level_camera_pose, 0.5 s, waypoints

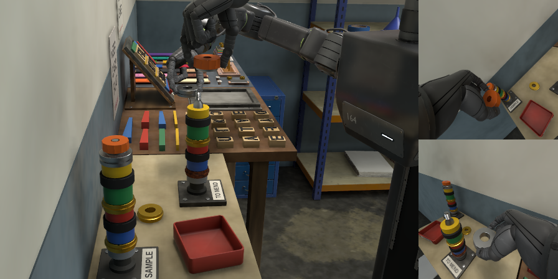R -40 288 965, 21 81 -55, -93 0 -36, 26, tips 12 14 105, 13 66 105, 5 38 53, -8 35 48, -18 34 44. L 0 151 650, 0 100 0, 100 0 0, 20, tips 13 -16 104, 13 -61 105, 5 -37 53, -8 -36 47, -18 -35 42. Base. Camera 1346, 1 39 92, 100 -3 0
R490572491521581445407500464026t500500500i500500500m500500500r500500500l500500500 L500538412500600500600500500020t500500500i500500500m500500500r500500500l500500500 B500500500

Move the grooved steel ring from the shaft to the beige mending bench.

R490604493521581445407500464010t503522495i502478495l500501499 L500538412500600499600500500005t501478494i503522493r500501501
